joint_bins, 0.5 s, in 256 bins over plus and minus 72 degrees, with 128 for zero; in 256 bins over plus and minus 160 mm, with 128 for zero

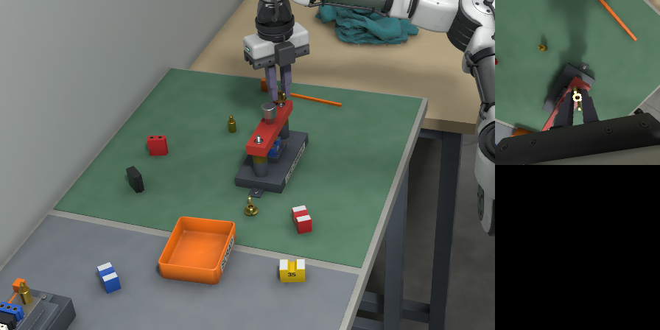R joints 73 108 -76 92 -71 102 -115, 707 -210 124, 0 0 -100, -66 -75 0, 15. Torso joints 544. Base. Camera 167 994 932, 37 -71 -59, -91 -40 -8

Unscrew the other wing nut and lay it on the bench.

129 129 127 117 127 131 123 0 128 128 128 128
